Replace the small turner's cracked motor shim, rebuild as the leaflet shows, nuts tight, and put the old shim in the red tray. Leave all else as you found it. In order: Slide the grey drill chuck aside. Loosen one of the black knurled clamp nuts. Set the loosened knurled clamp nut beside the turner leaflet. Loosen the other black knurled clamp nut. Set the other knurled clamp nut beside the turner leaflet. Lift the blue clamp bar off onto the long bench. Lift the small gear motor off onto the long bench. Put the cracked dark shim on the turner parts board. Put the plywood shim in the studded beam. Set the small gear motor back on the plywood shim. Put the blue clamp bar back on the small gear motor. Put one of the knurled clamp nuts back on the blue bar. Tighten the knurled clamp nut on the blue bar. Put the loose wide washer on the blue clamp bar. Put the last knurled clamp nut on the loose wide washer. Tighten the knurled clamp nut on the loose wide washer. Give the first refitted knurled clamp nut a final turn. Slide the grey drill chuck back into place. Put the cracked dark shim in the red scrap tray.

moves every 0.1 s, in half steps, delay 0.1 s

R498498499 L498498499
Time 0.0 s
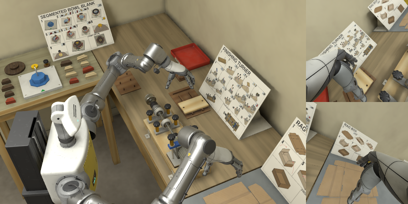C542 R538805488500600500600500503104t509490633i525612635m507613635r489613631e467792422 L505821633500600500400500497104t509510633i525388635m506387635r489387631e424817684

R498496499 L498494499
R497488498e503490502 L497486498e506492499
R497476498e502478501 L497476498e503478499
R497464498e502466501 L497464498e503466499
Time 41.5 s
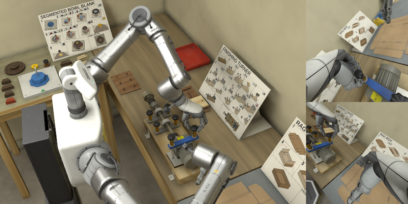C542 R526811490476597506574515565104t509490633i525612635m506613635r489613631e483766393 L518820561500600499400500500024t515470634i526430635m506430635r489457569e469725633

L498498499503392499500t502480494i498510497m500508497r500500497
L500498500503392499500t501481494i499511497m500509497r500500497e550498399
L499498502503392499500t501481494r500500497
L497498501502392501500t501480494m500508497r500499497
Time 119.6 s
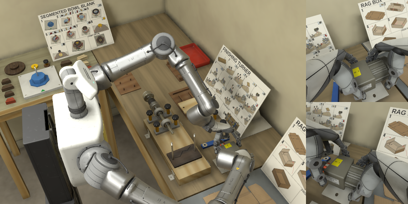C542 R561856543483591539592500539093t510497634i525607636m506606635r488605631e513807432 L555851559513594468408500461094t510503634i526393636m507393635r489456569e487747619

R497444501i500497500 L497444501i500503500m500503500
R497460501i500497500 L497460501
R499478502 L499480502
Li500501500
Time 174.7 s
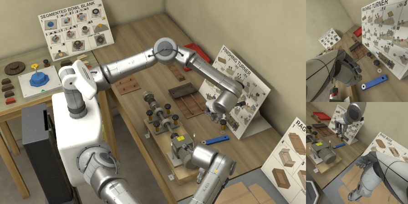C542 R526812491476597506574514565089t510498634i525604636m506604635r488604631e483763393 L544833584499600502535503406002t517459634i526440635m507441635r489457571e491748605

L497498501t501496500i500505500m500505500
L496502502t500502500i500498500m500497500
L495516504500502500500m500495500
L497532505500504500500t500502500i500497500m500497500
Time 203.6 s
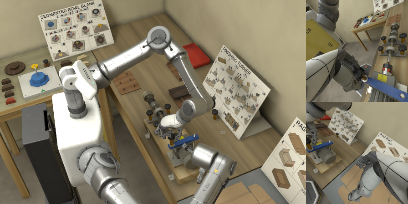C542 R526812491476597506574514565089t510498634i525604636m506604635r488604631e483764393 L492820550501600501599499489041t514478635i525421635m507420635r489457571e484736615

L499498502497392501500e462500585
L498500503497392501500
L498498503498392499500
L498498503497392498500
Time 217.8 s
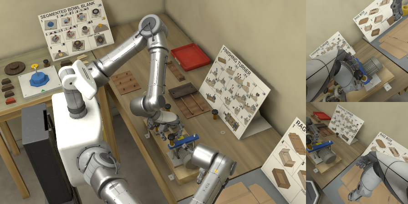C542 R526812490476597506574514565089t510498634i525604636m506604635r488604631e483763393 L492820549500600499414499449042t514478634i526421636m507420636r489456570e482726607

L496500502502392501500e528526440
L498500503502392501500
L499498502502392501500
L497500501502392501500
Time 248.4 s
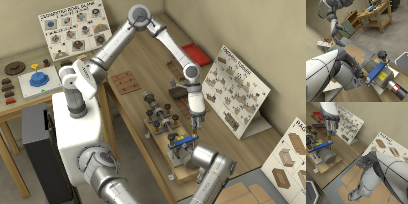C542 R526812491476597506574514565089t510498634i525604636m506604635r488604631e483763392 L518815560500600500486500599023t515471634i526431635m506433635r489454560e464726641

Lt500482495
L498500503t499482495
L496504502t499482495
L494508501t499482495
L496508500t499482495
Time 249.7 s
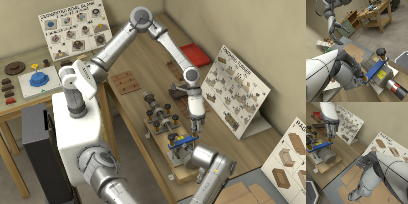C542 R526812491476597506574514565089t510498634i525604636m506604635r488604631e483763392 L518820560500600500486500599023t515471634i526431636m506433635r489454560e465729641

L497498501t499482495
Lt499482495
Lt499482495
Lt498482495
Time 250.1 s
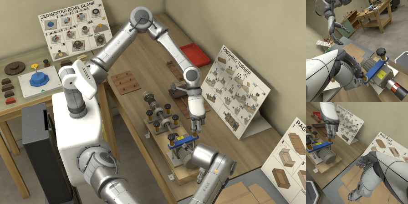C542 R526812491476597506574514565089t510498634i525604636m506604635r488604631e483763392 L518820560500600500486500599023t515471634i526431636m506433635r489454560e465729641

Lt498482495
Lt498482495
L496498502500512500500t498482494
L496498502500534500500t498482494
L497500501500562500500t498482495
L497500501500586500500t498482495i498512496m501507497
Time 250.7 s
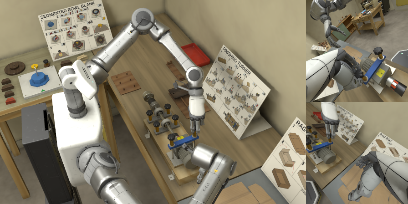C542 R526812491476597506574514565089t510498634i525604636m506604635r488604631e483763392 L518820560500600500517500598023t515470633i526431636m506433635r489454560e469733640

L497498501500602500500t498482495
L497500501500606500500t498482495
L499500502502606501500t498483495e560524417
L498498503503608499500t498483495
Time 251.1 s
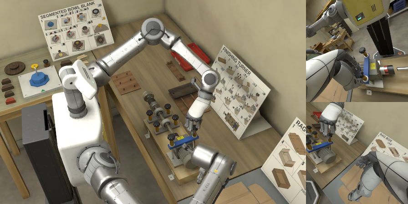C542 R526812491476597506574514565089t510498634i525604636m506604635r488604631e483763392 L518820560500600499574501567023t515470633i526430636m507432635r489454560e480740628

L499500502503608499500t498483495
L499500502503606499500t498483495
L499498502503606499500t498483495
L499498502503608499500t497483495e520488421
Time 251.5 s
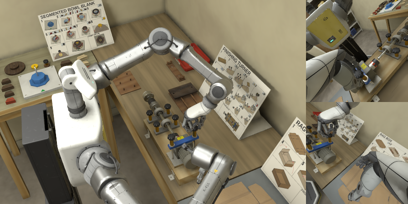C542 R526812491476597506574514565089t510498634i525604636m506604635r488604631e483763393 L518820560500600499600500496023t515470633i526430636m507432635r489454560e487742612

L499500502503608499500t497483495
L499498502503608499500t497483495
L501498503501606498500t497483495e497468456
L501498503501606498500t497483495
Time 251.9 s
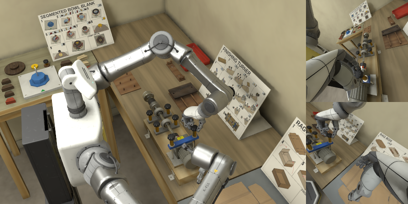C542 R526812491476597506574514565089t510498634i525604636m506604635r488604631e483763393 L518820561499600499561500421023t515470633i526431635m507432635r489454560e488736602

L502498501501608498500t497483495
L502498501501608498500t497483495
L500498500499608497500t497483495e480460506
L500498500499608497500t497483495
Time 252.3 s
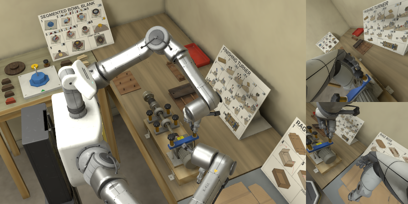C542 R526811491476597506574514565089t510498634i525604636m506604635r488604631e483763393 L518820561499600500498500400023t515470633i526431635m507432635r489454560e484728601

L501498498499606497500t497483495
L501498498501606498500t497483495
L501498498500608500500t497483495e467478562
L499498497498608499500t497483495
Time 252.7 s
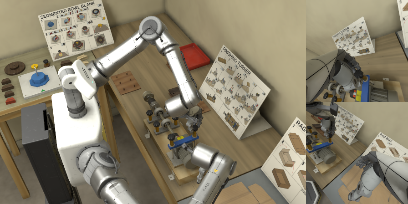C542 R526811491476597506574514565089t510498634i525604636m506604635r488604631e483763393 L518820561499600501422500437023t515471633i526431635m507432635r489454560e478722611

L498498499498608499500t497482495
L498498499498608499500t497482495e455506597
L497498498498606499500t497482495
L497498498497606501500t497482495i498511497
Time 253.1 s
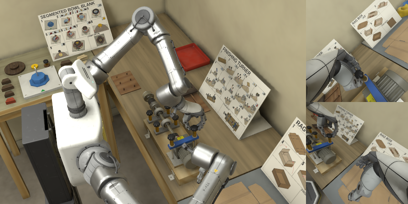C542 R526811491476597506574514565089t510498634i525604636m506604635r488604631e483763392 L518820561500600501400500500023t515471634i526431635m507433635r489454560e470722630

L496498500496582500500t497482495e464522567
L496498500497542498500t497482495
L497498498498512499500t497482495
Lt497482495
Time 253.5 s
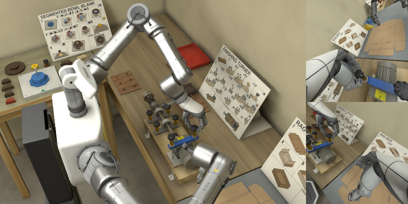C542 R526812491476597506574514565089t510498634i525604636m506604635r488604631e483763392 L518820561500600500407500538023t515471634i526431635m507433635r489454560e465724639

Lt497482495m500506498
Lt497482495
L497498501500500500500t497482495
Lt497482495
Lt497482495
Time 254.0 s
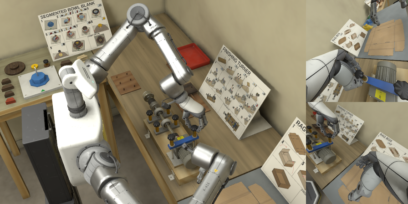C542 R526812491476597506574514565089t510498634i525604636m506604635r488604631e483763392 L518820561500600500407500538023t515471634i526431635m507433635r489454560e465725639

Lt497482495
Lt497482495
Lt497482495
Lt497482495
Lt497482495
L497498501500500500500t498487497i499508498m500505499
L496498500500504500500t499496499i500502499m500501499
L496500500500506500500t500501500i500499500m500499500
L496500500
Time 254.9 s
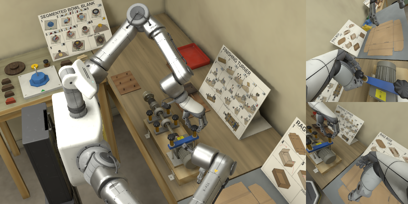C542 R526812491476597506574514565089t510498634i525604636m506604635r488604631e483763392 L518820561500600500409500541026t515473634i526430636m507432635r489454560e464725639

Lt500501500i499499500m500499500
L494500501500492500500m500499500
L494500501500482500500t500503500i500497500m500496500
L494498501500464500500t499506500i500491500m500490500r500501504
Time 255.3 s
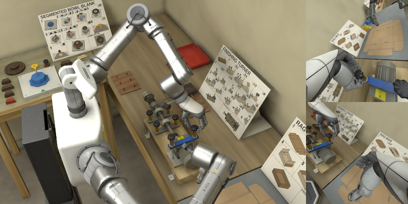C542 R526812491476597506574514565089t510498634i525604636m506604635r488604631e483763392 L518820561500600500407500536029t515474634i526428636m507430635r489454560e465725639

L496498502500444500500i500491500m500488500r500503506
L497500501500420500500t500503500i500495500m500493500r500502508e538482430
L497500501502402501500t500499500m500499500r500501506
L498498499503392499500t500499500r500500505
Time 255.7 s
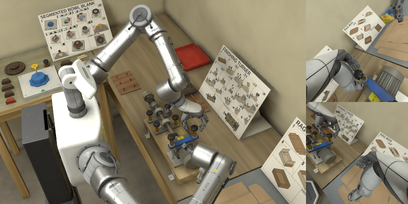C542 R526812491476597506574514565089t510498634i525604636m506604635r488604631e483763392 L518820561499600499401499484042t514478634i526420636m507419635r489456568e471722627

L499498502503390499500e550500399
L498498503503390499500
L496498502503390499500
L496498502502392501500
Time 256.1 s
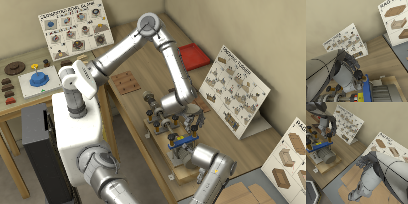C542 R526812491476597506574514565089t510498634i525604636m506604635r488604631e483763393 L518820560500600499449499414041t514478634i526420636m507420635r489456571e480723609

L496498502502392501500e534532441
L496500502503390502500
L497498501502392501500
L498500503502392501500
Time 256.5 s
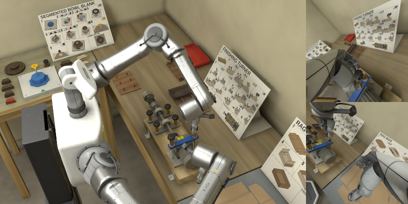C542 R526812491476597506574514565089t510498634i525604636m506604635r488604631e483763393 L518820560500600499515499401041t514478634i526420636m507420635r489456571e486730601

L497500505502392501500e521544496
L496498502500392500500
L496498502500392500500
L496498502499392502500
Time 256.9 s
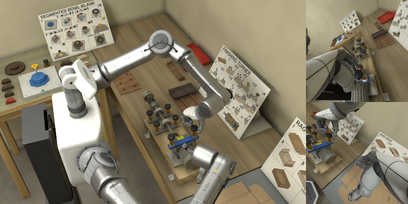C542 R526812491476597506574514565089t510498634i525604636m506604635r488604631e483763393 L518820560501600500585499448041t514478634i526420636m507420635r489456571e489738603

L496498502499390502500e499530548
L496498502499390502500
L497498505500392500500
L495498504499392502500
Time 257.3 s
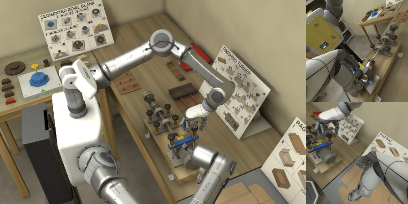C542 R526812491476597506574514565089t510498634i525604636m506604635r488604631e483763393 L518820561501600501597499523041t514478634i526420636m507420635r489456571e487742615

L495498504497392501500e465500580
L496498502497390501500
L496496502497390501500
L496496502497392501500
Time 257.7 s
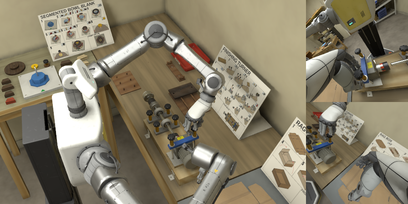C542 R526812491476597506574514565089t510498634i525604636m506604635r488604631e483763392 L518820561500600501561499580041t514478634i526420636m507420635r489456571e478740632

L496496502497402501500t500499500i500503500m500502500
L494496501497438501500t501496500i500506500m500505500
L494496501498474499500i500506500m500505500
L497500501498492499500i500506500m500505500
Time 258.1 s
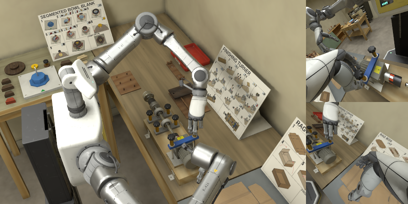C542 R526811491476597506574514565089t510498634i525604636m506604635r488604631e483763392 L518820561500600500517500598032t514474634i526426636m507425635r489456571e470735640

Lt500497501i500506500m500505500
L496498502500504500500i500506500m500505500
L496498502500512500500t501496500i500506500m500505500
L496498502500532500500t501494500i500501499m500505500e520512482
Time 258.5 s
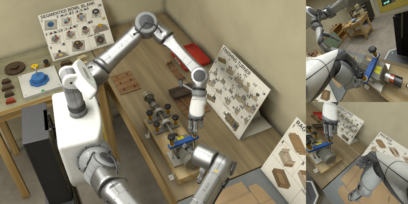C542 R526812491476597506574514565089t510498634i525604636m506604635r488604631e483763392 L518820561500600500520500598026t515472635i526430636m506430636r489456571e470736640

L496498502500554500500t500498500i499504499m500501500
L496500502500578500500t501490498i499508498m500504498r500500499
L497500501500596500500t501484495i498512497m500507496r500500497
L497500501502606501500t502479493i498514495m500510495e557520415
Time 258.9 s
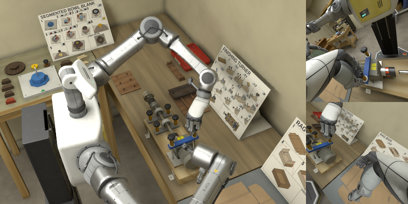C542 R526812491476597506574514565089t510498634i525604636m506604635r488604631e483763392 L518820561500600499567500574023t515470635i526431636m506431635r489456570e479741632

L497498501502608501500t502479494i498513496m500509496r500500497
L497498501503608499500t502480494i498513496r500500497
L496498502503606499500t502480494r500500497
L496498502503606499500t501480494r500500497
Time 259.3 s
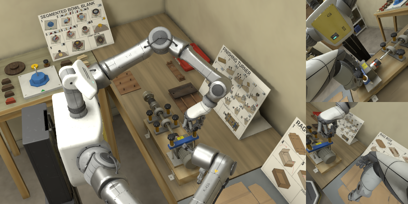C542 R526812491476597506574514565089t510498634i525604636m506604635r488604631e483763393 L518820561500600499600500496022t515470634i526432636m507432635r489456565e487742615

L497498501503608499500t502480494r500499497e517484426
L497498501501608498500t502480494r500499497
L497498501501608498500t501480494r500499497
L497498501503606499500t501480494r500499498e495466459
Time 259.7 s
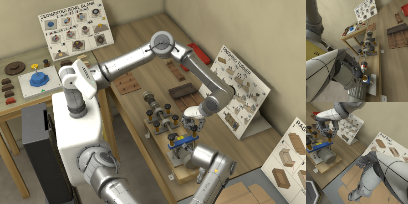C542 R526812491476597506574514565089t510498634i525604636m506604635r488604631e483763393 L518820561499600499568500427022t515470634i526431636m507432635r489455561e489738604

L497498501501608498500t501480494r500499499
L497498501501608498500t501480494r500498499
L497498501501608498500t501480494
L497498501501608498500t501480494e477460514
